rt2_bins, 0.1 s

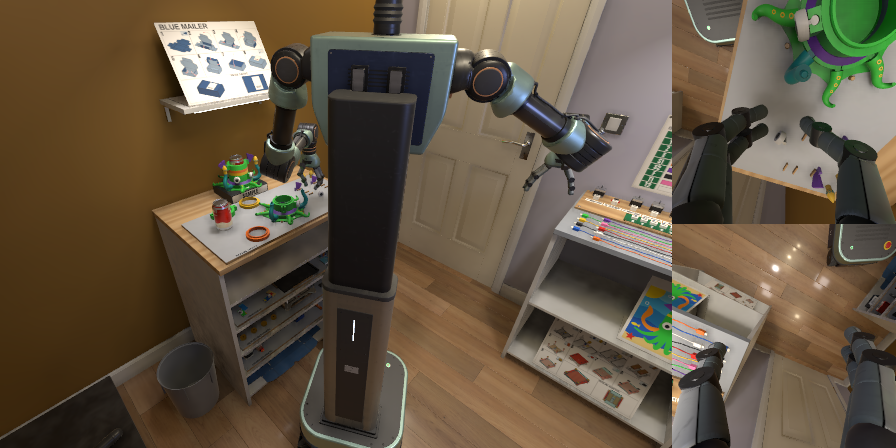R 425 -592 1077, 0 0 -100, 0 100 0, 126, tips 0 -75 146, 12 74 147, -12 74 147. L 438 322 970, 2 -2 -100, 17 99 -2, 35, tips 0 26 145, 12 -26 147, -12 -25 147. Base. Camera -841 -108 1625, 82 20 -54, 25 -97 1

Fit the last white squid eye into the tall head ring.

0 128 128 128 128 128 128 0 128 128 128 128 128 128 128 128 128 139 125 124 129 131 157 184 128 128 128 128 128 128 128 128 128 128 128 128
